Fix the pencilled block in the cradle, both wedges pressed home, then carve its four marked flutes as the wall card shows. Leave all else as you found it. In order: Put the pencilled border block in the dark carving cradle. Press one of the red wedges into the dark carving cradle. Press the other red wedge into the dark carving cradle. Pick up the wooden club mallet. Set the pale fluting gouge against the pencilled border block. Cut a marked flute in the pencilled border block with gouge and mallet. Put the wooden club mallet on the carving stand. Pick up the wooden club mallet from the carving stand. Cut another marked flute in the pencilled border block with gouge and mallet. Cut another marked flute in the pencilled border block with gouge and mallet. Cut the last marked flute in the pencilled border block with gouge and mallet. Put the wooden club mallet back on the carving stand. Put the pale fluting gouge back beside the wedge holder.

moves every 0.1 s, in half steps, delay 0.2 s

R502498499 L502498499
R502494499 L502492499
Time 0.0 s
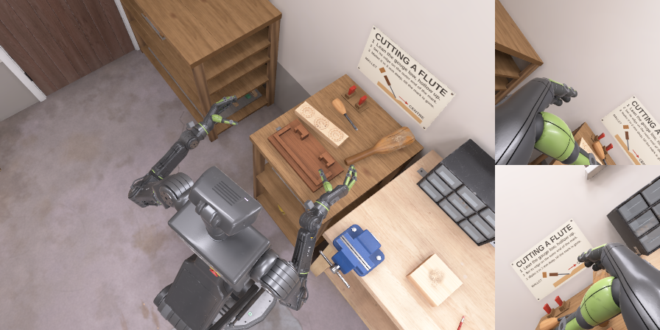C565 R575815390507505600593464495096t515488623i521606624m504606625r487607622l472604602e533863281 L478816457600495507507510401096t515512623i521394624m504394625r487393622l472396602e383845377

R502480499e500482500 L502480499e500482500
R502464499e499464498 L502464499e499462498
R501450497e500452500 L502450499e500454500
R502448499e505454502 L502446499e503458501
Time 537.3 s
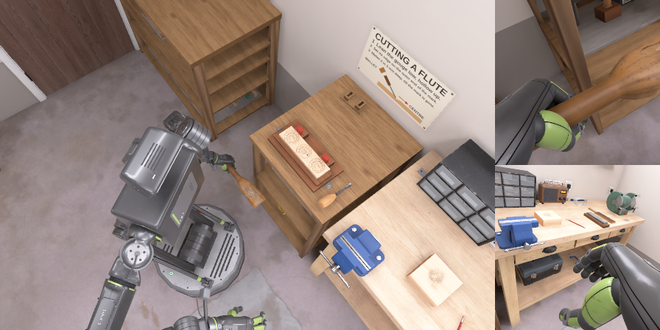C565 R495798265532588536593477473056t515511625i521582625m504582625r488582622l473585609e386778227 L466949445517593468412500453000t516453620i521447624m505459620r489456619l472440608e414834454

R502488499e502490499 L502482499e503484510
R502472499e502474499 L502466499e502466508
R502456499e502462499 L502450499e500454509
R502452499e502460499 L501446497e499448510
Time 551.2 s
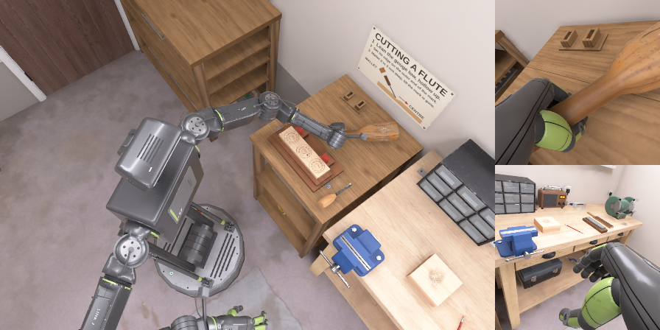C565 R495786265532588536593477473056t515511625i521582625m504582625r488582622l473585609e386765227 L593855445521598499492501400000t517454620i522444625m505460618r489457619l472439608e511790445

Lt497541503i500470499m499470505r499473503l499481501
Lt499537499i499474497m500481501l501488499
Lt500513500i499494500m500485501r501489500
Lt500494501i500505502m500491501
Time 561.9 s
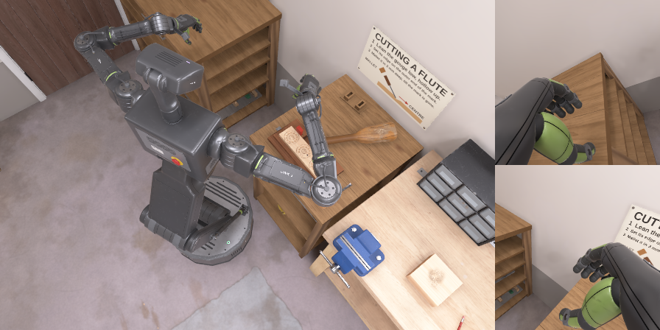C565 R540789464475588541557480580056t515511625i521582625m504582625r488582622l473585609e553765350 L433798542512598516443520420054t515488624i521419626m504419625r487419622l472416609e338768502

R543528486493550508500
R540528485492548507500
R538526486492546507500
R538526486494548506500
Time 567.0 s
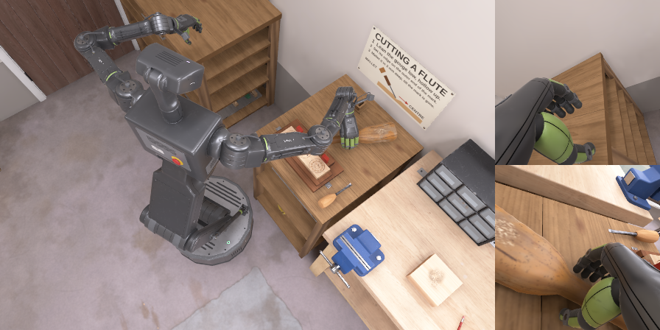C565 R603855447513599502516499401056t515511625i521582625m504582625r488582622l473585609e555790408 L433798542512598516443520420054t515488624i521419626m504419625r487419622l472416609e337769502

hold
Rt500505500i500495500m500495500r500495500l500494500
Rt500504500i500495500m500495500r500495500l500494500
Rt500504500i500495500m500495500r500495500l500494500
Rt500504500i500495500m500495500r500495500l500494500
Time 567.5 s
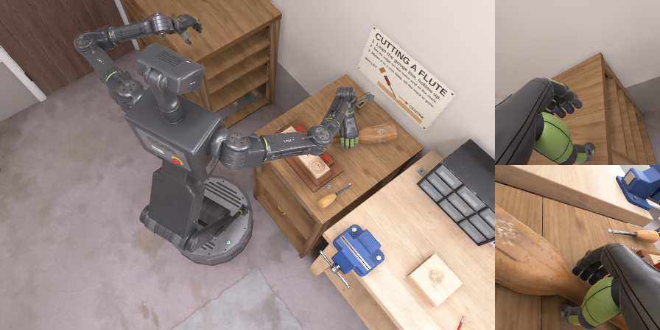C565 R603855447513599501516499401045t515516625i521577626m504576625r488577622l473578609e555790408 L433798542512598516443520420054t515488624i521419626m504419625r487419622l472416609e337769502

Rt500505500i500495500m500495500r500495500l500495500
Rt500505500i500495500m500495500r500495500l500495500
Rt500506500i500494500m500495500r500495500l500495500
Rt500506500i500494500m500495500r500495500l500495500
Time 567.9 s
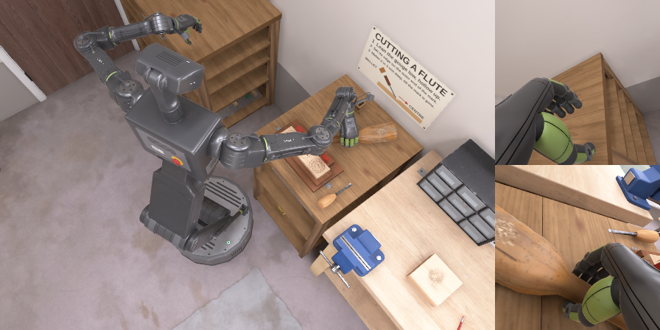C565 R603855447513599501516499401033t515522625i521570626m504570625r488570622l473570609e555790408 L433798542512598516443520420054t515488624i521419626m504419625r487419622l472416609e337769502

Rt500501500i500494500m500495500r500495500l500496500
Ri500494500m500495500r500495500l500501500
Ri500499500m500495500r500495500l500501500
Rm500495500r500494500
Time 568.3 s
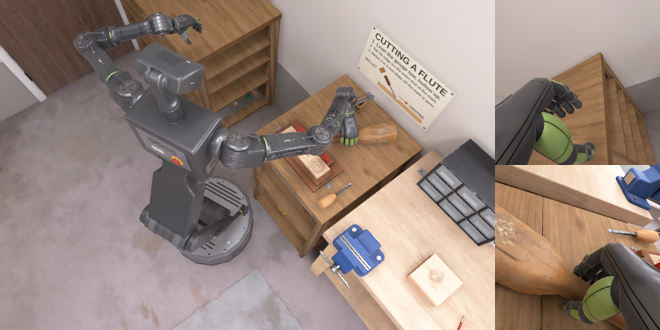C565 R603855447513599501516499401025t515524625i521563626m504563625r488564622l473565609e555790408 L433798542512598516443520420054t515488624i521419626m504419625r487419622l472416609e337769502

Rt501514497i499493498m500498499r500498499
Rt503535487i499482493m501494496r500495498l500499500
Rt506550474i499474488m501488493r501493497l500498500
Rt507550471i499471486m501486493r501491497l500497500
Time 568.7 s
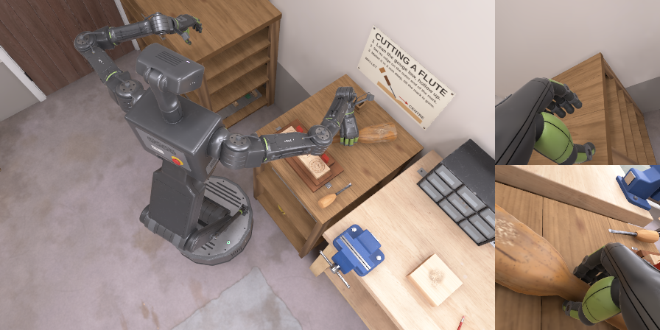C565 R603855447513599502516499401022t515524625i521561625m504561626r487561622l473567609e555790408 L433798542512598516443520420054t515488624i521419626m504419625r487419622l472416609e337769502

Rt505529483i499475487l500497500
Rt505523487i500474486m500494498l500496499
Rt505524486i499473486m500494498r500498500
Rt505527484i498473485m500493497l500497500
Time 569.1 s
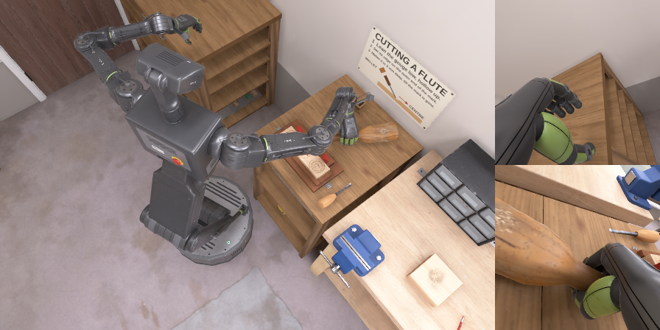C565 R603856447512599502517500401000t515548617i520553623m505551621r488553619l473565609e555790408 L433798542512598516443520420054t515488624i521419626m504419625r487419622l472416609e337769502

Ri498472485m500493497
Rr500498500l500498500
Rm501494497l501497499
Rt505529483i498472484m501494497
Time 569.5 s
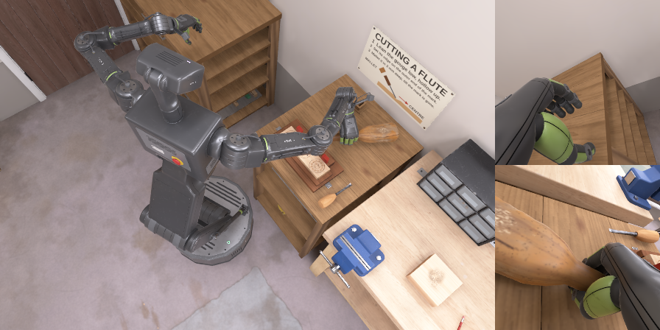C565 R603856447512599502516500401000t515547618i521552624m504549621r488551619l473562609e555790408 L433798542512598516443520420054t515488624i521419626m504419625r487419622l472416609e337768502

Rr500498500
R497494499i498471483l500499500
Rm500493496
Ri498470482r500498499
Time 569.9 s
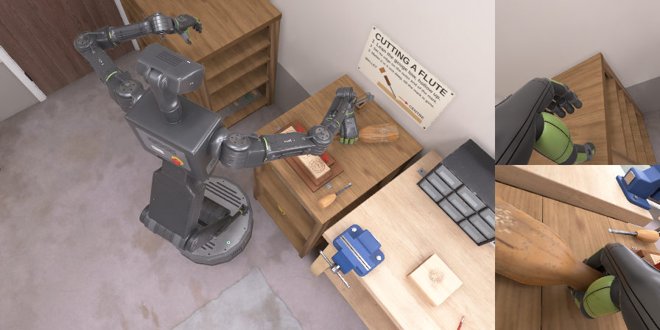C565 R603856447512599502516500401000t515547619i521552624m505549622r488549619l473560608e555790408 L433798542512598516443520420054t515488624i521419626m504419625r487419622l472416609e337769502

R499494498t506529483l500499500
hold
Rl500499500
R497490499l500499500
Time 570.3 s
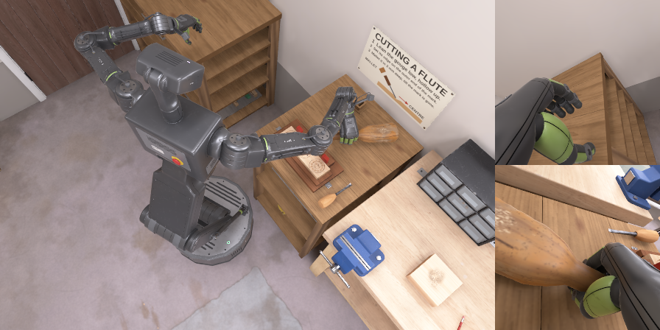C565 R603855447513599502516500401000t515546619i521551624m504548621r488547618l473559608e555790408 L433798542512598516443520420054t515488624i521419626m504419625r487419622l472416609e337769502

R497482499
R497468499t506529484m501493497l500499500
R496456497500498500500l500498500e509476491
R495442496501496497500i497470482
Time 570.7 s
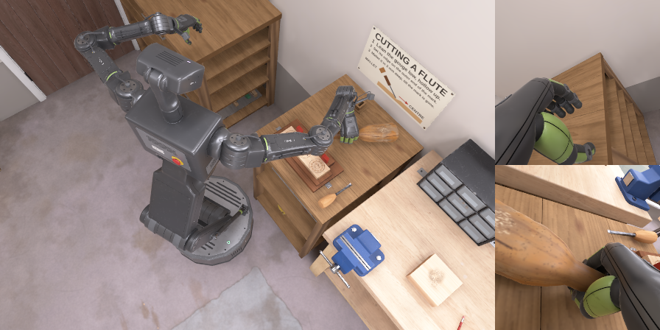C565 R603853447513599502516500401000t515546619i521551624m504547621r488547618l473559608e555789407 L433798542512598516443520420054t515488624i521419626m504419625r487419622l472416609e337769502

R493436495503496494500t506530483
R488432491504492486500i497469481m501493495l501498500
R484426488505486479500t506532481i497470482l501500500
R481424485506480477500i497469481
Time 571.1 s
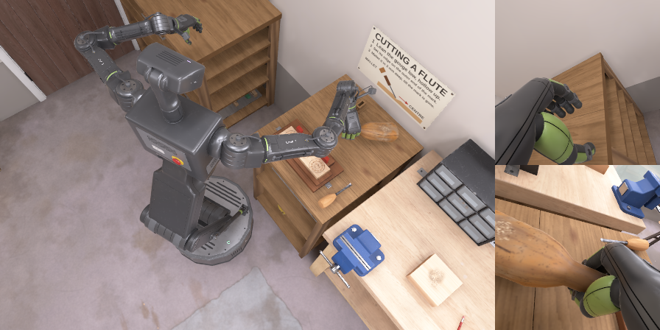C565 R603843446514599503519501402000t515546620i521551624m504547622r488546618l473557608e557784403 L433798542512598516443520420054t515488624i521419626m504419625r487419622l472416609e337768502

R477428487507476476500m502494497l500499500
R471438493505472479500
R463450504501466486500
R454462516499458494500t506531482i497468480m501492495
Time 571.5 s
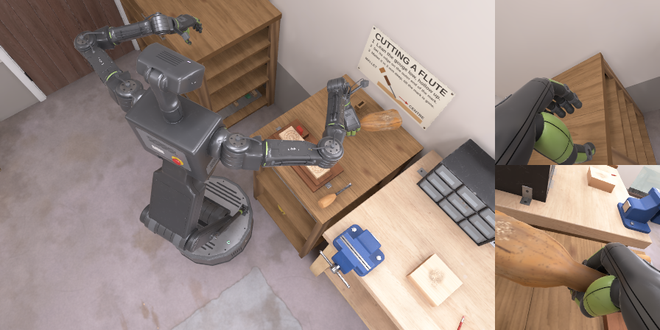C565 R599828444527596511534501406000t514546620i521551624m504547622r488546618l473556608e560779390 L433798542512598516443520420054t515488624i521419626m504419625r487419622l472416609e337768502

R447470524496454500500e502484483
R444474528496454505500e502484495
R447474528496454505500e502486495
R449476528496454505500
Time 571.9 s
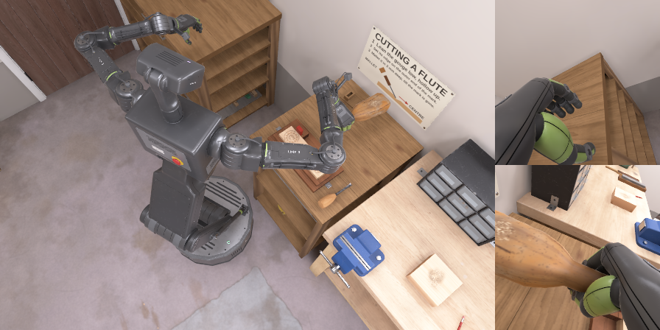C565 R590822448524596516562498421000t514546620i521551624m503545622r488546618l473555608e561776384 L433798542512598516443520420054t515488624i521419626m504419625r487419622l472416609e337768502

R449478528497454506500
R447478528497456506500
R447476528497456506500
R448476530497454506500
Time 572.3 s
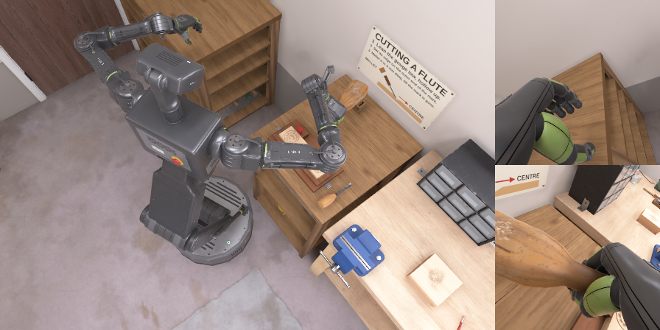C565 R578818454511598518584500446000t514546620i521551624m503545621r488546618l473555608e561774383 L433798542512598516443520420054t515488624i521419626m504419625r487419622l472416609e337769502

R450476529497454506500
R447476528498454505500
R447476528498456505500
R447476528498454508500e500490509
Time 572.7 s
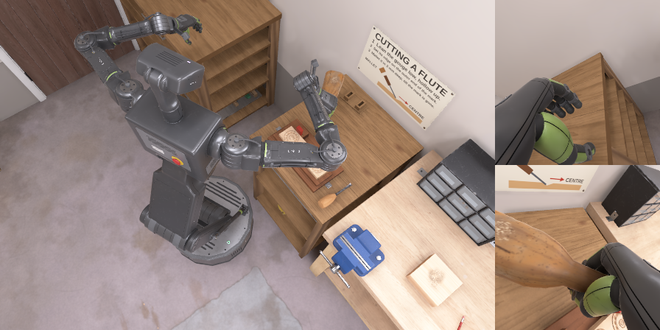C565 R567814460500599514597504477000t514546620i521551624m503545621r488546618l473555608e561773384 L433798542512598516443520420054t515488624i521419626m504419625r487419622l472416609e337769502

R450478529498454508500e500490509
R448478530499454507500e501488511
R448480530498456508500
R447478528498456508500
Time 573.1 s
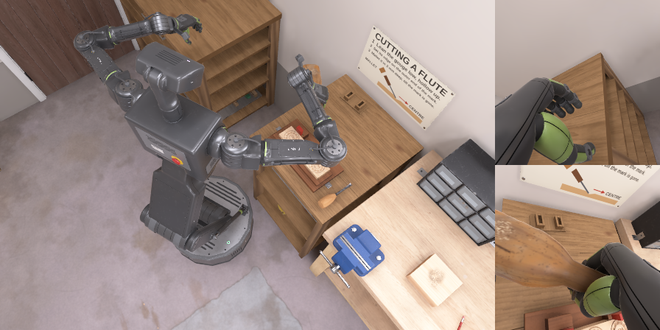C565 R556811467490599507599509511000t514546620i521551624m503545621r488546618l473555608e561771387 L433798542512598516443520420054t515488624i521419626m504419625r487419622l472416609e337768502

R448476530499454510500
R448482530499454510500
R448482530499456510500
R447482528499456510500
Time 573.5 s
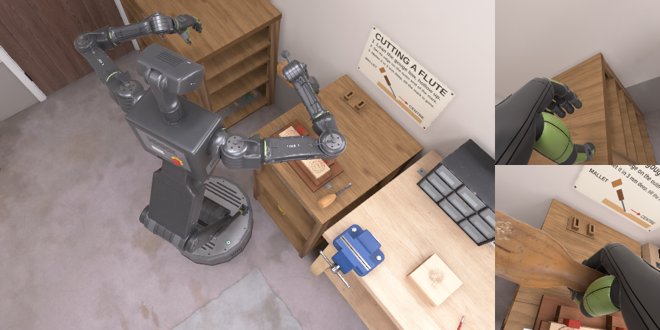C565 R545808473483598497589517543000t514546620i521551624m503545621r488546618l473555608e561769392 L432798542512598516443520420054t515488624i521419626m504419625r487419622l472416609e337769502

R448482530499454510500
R446482531497454511500
R443482533497452511500i497467479m502494496
R444484530497452511500e489494542
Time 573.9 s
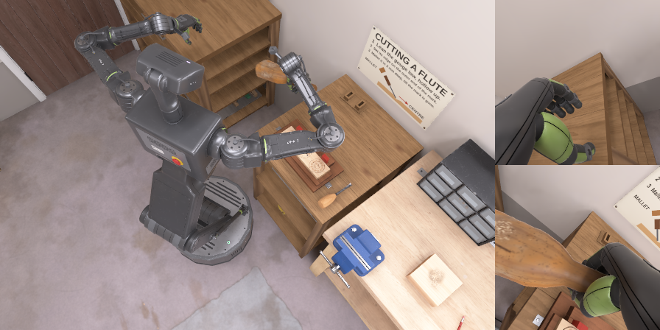C565 R534806479480597486569524568000t514546620i521551624m503545621r488546618l473555608e560769399 L433798542512598516443520420054t515488624i521419626m504419625r487419622l472416609e337769502

R445484529498454513500e488494541
R447484528498456513500e485498544
R447486528495456512500e483502548
R445484529495456512500e481498549
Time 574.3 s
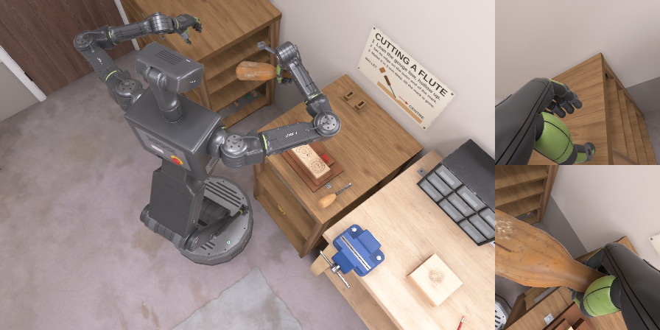C565 R522803486480595474539532586000t514546620i521551624m503545621r488546618l473555608e558768409 L432798542512598516443520420054t515488624i521419626m504419625r487419622l472416609e337768502

R445482529498456513500
R444482528496454514500
R446482527495456512500
R452486526495460512500t507530483i497466478
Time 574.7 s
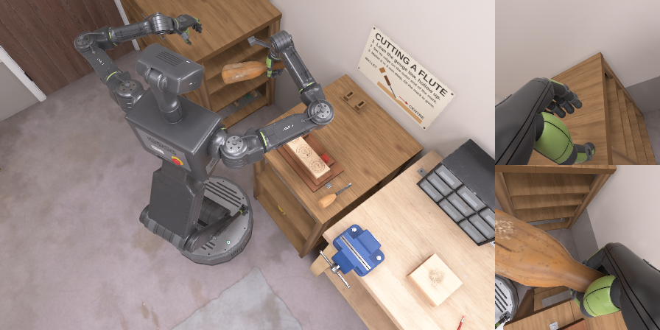C565 R510801492485592463507538592000t514546620i521551624m503545621r488546618l473555608e553767420 L432798542512598516443520420054t515488624i521419626m504419625r487419622l472416609e337769502

R457488521497464511500
R469488514499474510500
R481490508499484507500
R494492501499494507500
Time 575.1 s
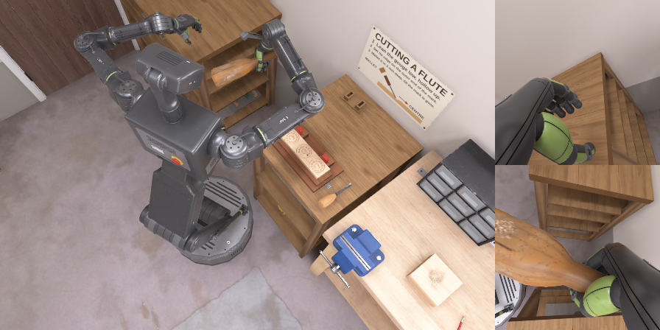C565 R500799498493590456478542588000t515546620i521551624m503545621r488546618l473555608e546767432 L432798543512598516443520420054t515488624i521419626m504419625r487419622l472416609e337769502

hold
R503496496499500507500i497465477
hold
hold
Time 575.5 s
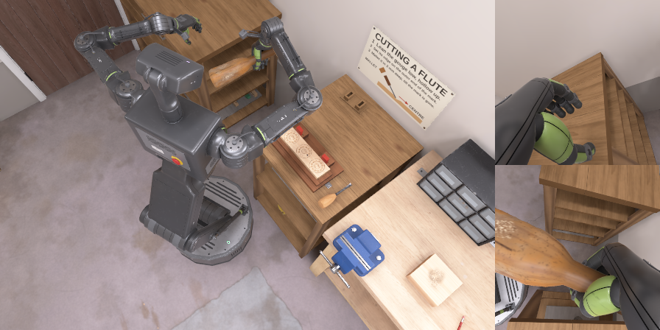C565 R499798498493589455474542587000t515546620i521551624m503545621r488546618l473555608e544767434 L432798542512598516443520420054t515488624i521419626m504419625r487419622l472416609e337769502

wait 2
R500494496
R502496495
R502496495
hold
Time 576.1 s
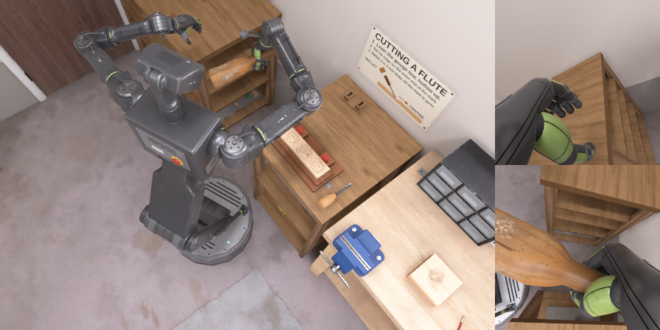C565 R499798498492589455473542587000t515546620i521551624m503545621r488546618l473555608e545767434 L432798542512598516443520420054t515488624i521419626m504419625r487419622l472416609e337769502

hold
hold
B498496496
B494489489
B489480480
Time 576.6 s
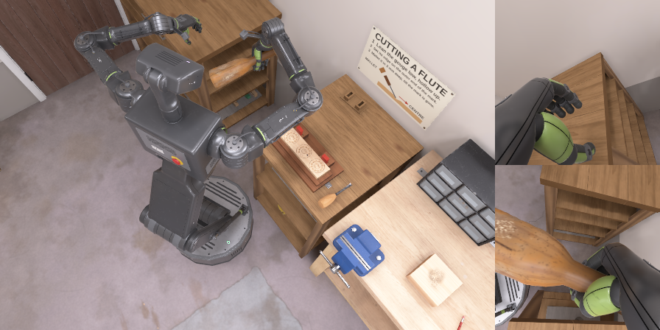C565 R499799498492589455473542587000t515546620i521551624m503545621r488546618l473555608e545767434 L432798542512598516443520420054t515488624i521419626m504419625r487419622l472416609e337769502

B484472472
B479465464
B475458457
B472453451
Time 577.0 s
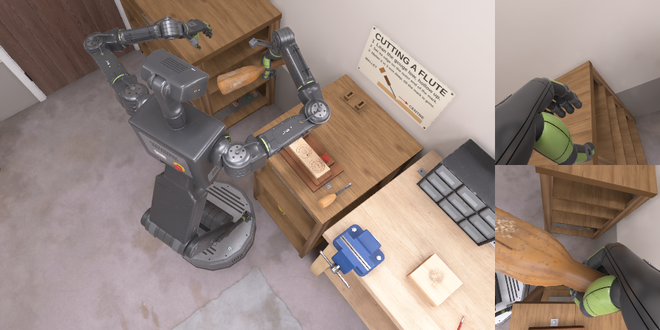C565 R510799484490589456479542588000t515546620i521551624m503545621r488546618l473555608e551767420 L447799533513598515438520424054t515488624i521419626m504419625r487419622l472416609e347769500

B469448446
B466445442
B464442440
B464441439
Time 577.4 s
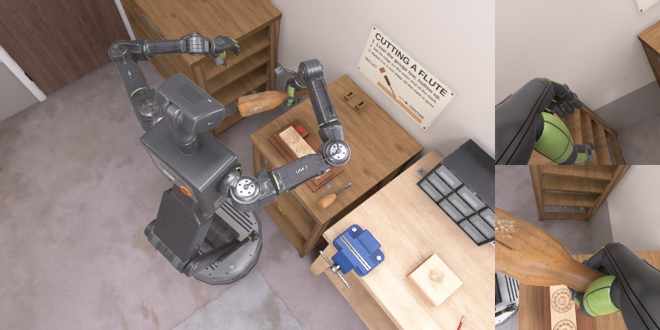C565 R533799449483589458493542591000t515546620i521551624m503545621r488546618l473555608e562767382 L477798507515598513427520434054t515488624i521419626m504419625r487419622l472416609e372769490

B464441438
B464442439
R498494501500500504500 B465444442
R497494499 B468448446
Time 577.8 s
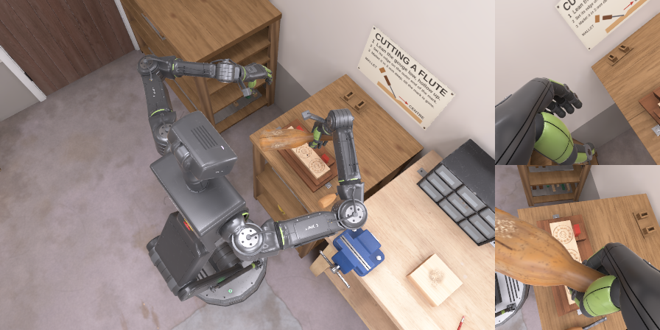C565 R552799402475589462509541591000t515546620i521551624m503545621r488546618l473555608e569767332 L508798469517598510416520449054t515488624i521419626m504419625r487419622l472416609e401769472

B471452450
B474457455
B479464462
B483471470
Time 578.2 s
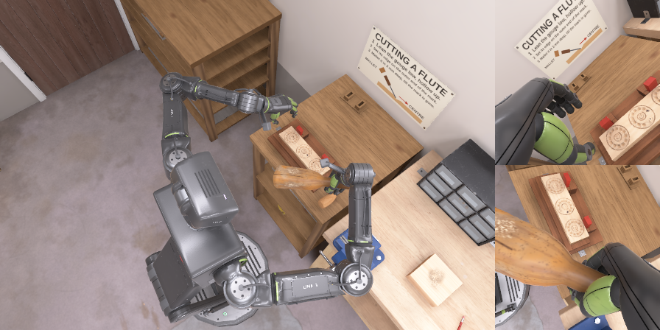C565 R562799359469589466523541588000t515546620i521551624m503545621r488546618l473555608e567767286 L529798433519598508409520463054t515488624i521419626m504419625r487419622l472416609e425769452

B488478478
B493487487
hold
hold
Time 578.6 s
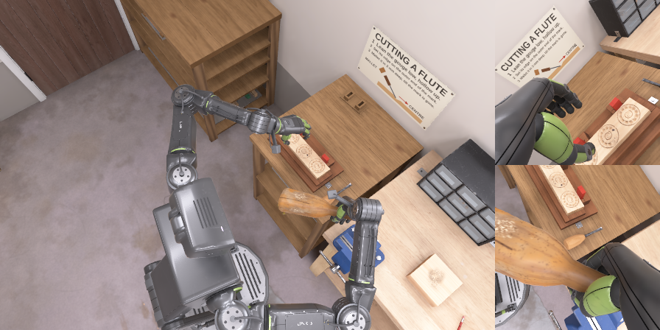C565 R564799337466589469531541586000t515546620i521551624m503545621r488546618l473555608e562767261 L537798412519598506407520470054t515488624i521419626m504419625r487419622l472416609e437769439

hold
hold
hold
hold
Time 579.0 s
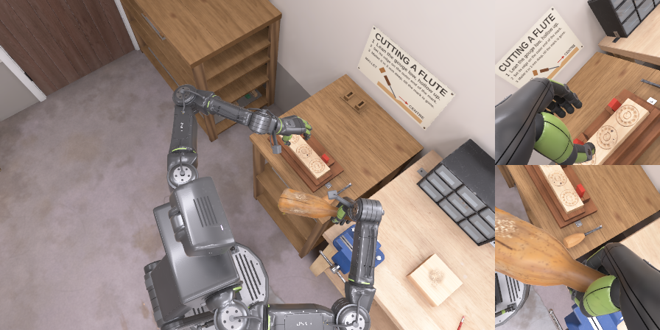C565 R564799338466589468531542585000t515546620i521551624m503545621r488546618l473555608e562767259 L538799413519598505407520470054t515488624i521419626m504419625r487419622l472416609e438769438

hold
hold
hold
hold
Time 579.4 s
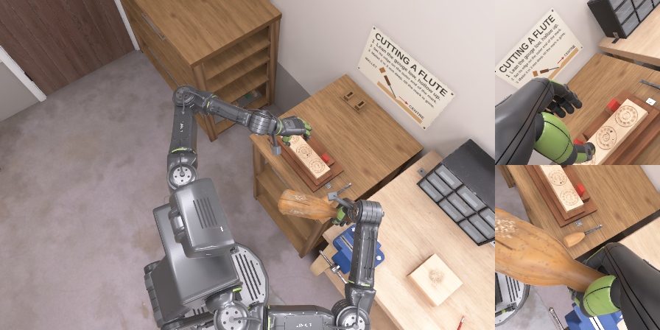C565 R564799336466589469531542585000t515546620i521551624m503545621r488546618l473555608e562767258 L538798412520598506407520471054t515488624i521419626m504419625r487419622l472416609e438769438

L502502492500506500500t500503500i500497500m500497500r500497500l500498500
L509506484501512502500
L518512474504518503500l500498500
L526520468504526503500r500499500
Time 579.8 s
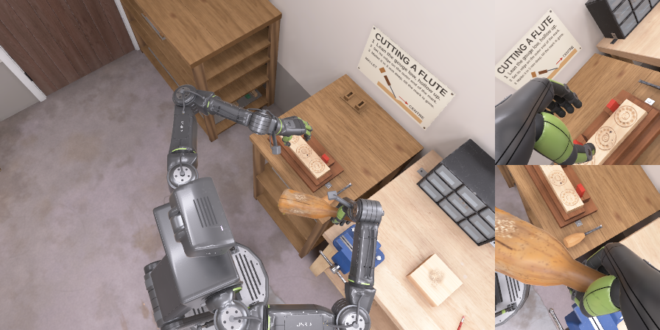C565 R564799337466589469531542585000t515546620i521551624m503545621r488546618l473555608e562767258 L538799412519598505406520473057t515489624i521417626m504417625r487417622l472415609e438769438

L531526461503534505500
L535530456503538505500
L538532452503540505500
L540534451505542504500
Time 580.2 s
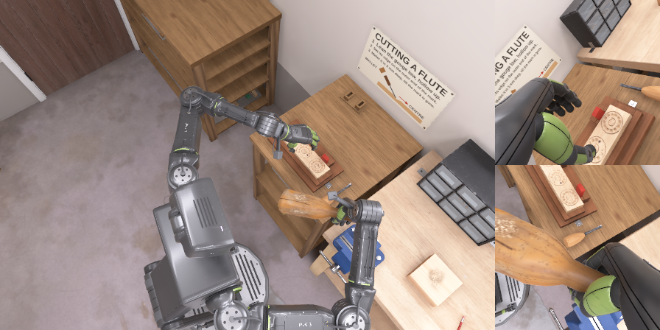C565 R564799337466589469531542585000t515546620i521551624m503545621r488546618l473555608e562767258 L544804405517598503402517494060t515490624i521416626m504416625r487416622l472413609e443771438

L541532450505544504500
L541532450504544507500
L540532451503542505500
L536532453505540504500
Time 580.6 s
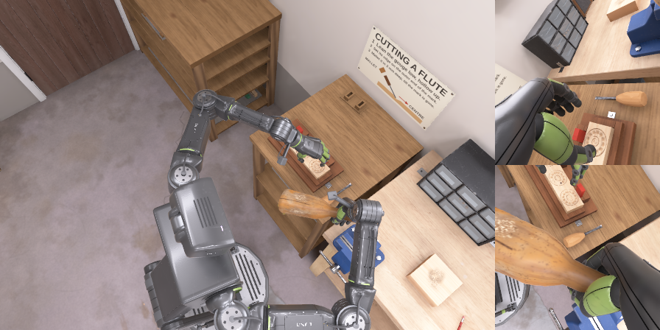C565 R564799337466589469531542585000t515546620i521551624m503545621r488546618l473555608e562767258 L553812395513599501404513526060t515490624i521416626m504416625r487416622l472413609e454774436

L535530456505540504500e559512479
L537530455505540504500e564512475
L535534459505538504500e562516471
L528542460503536505500
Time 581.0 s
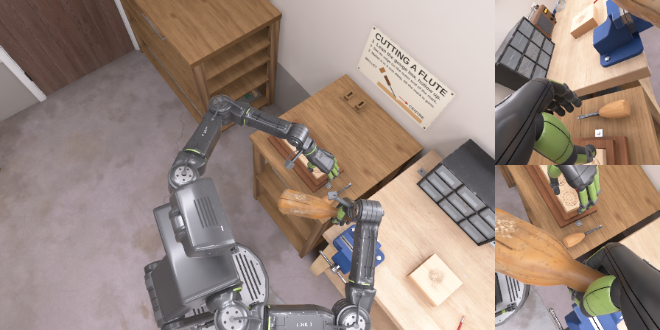C565 R564799337466589469531542585000t515546620i521551624m503545621r488546618l473555608e562767258 L561819385509600500416508554060t515490624i521416626m504416625r487416622l472413609e468777432

L521548468502532504500
L516552475504528503500
L511554483504526503500
L507552487502522504500
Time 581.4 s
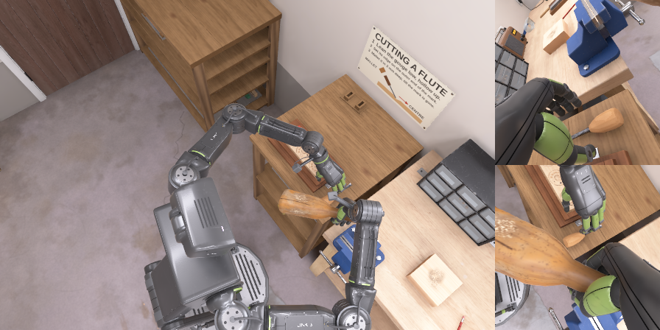C565 R564799337466589469531542585000t515546620i521551624m503545621r488546618l473555608e562767258 L567829378506600500432504574060t515490624i521416626m504416625r487416622l472413609e479781426

L505548488501518502500
L503540489503516501500
L502528492503512501500
L499518494501508502500
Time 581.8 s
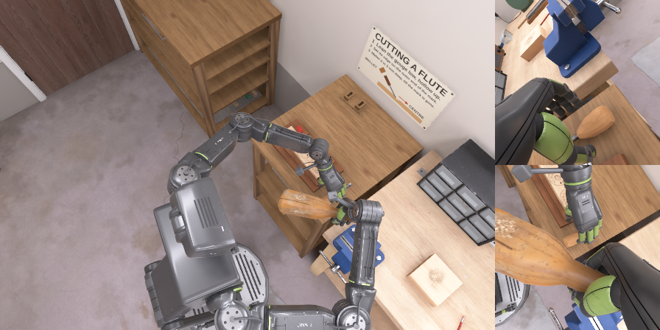C565 R564799337466589469531542585000t515546620i521551624m503545621r488546618l473555608e562767258 L569840375504600501445502583060t515490624i521416626m504416625r487416622l472413609e485787421

L498506496500504500500
hold
hold
L501500497
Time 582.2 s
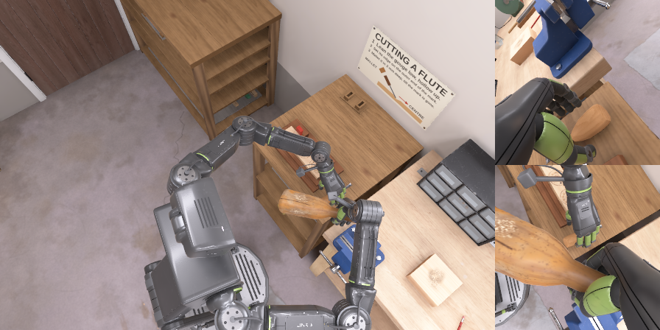C565 R564799337466589469531542585000t515546620i521551624m503545621r488546618l473555608e562767258 L570844375503600501450501586060t515490624i521416626m504416625r487416622l472413609e487790418

L503502496
L505508493500502500500
L504514491500504500500
L503520489
L502524492502502499500
